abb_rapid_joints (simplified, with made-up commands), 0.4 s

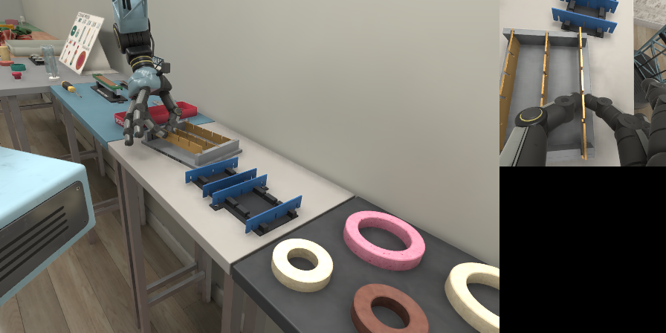R joints -2 52 20 93 -38 77 -112, 657 58 940, -35 -52 -78, -88 47 9, 0, tips 0 -11 175, 30 94 176, 0 9 177, -30 95 176. Torso joints 567. Camera -65 -345 1262, 87 19 -46, 26 -96 8
MoveAbsJ [-2.5,51.8,19.8,92.7,-38.1,77.1,-112.0], v10, fine, tool0;
g_MoveTo 0.0;
Set_thumb [0.0,-11.3,175.1];
Set_index [30.3,94.3,176.4];
Set_middle [0.0,8.7,177.4];
Set_ring [-30.3,95.4,176.0];
Set_torso [567.3];

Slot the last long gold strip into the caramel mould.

MoveAbsJ [-2.7,52.8,19.6,92.4,-38.3,76.6,-111.6], v30, fine, tool0;
g_MoveTo 0.2;
Set_thumb [0.0,3.3,168.1];
Set_index [30.3,94.8,176.4];
Set_middle [0.0,-14.7,164.6];
Set_ring [-30.3,95.5,175.9];
